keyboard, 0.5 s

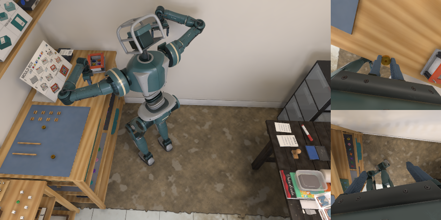R -43 1115 1541, -1 100 0, 96 1 29, 110. L -579 1283 1190, 0 100 0, -18 0 98, 25. Base. Camera 1402, 0 81 59, 100 0 0

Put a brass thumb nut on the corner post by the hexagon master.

L> d12 r3 w83 q14 x25
